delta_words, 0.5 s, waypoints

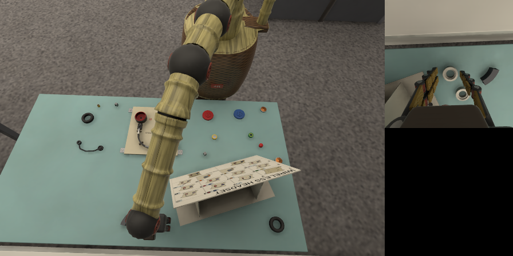R -115 840 26, 0 100 0, -100 0 3, 61. Base. Camera 887, 2 88 47, 100 -2 0

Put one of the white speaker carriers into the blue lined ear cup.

R left 5 down 20 away 6 B500500500
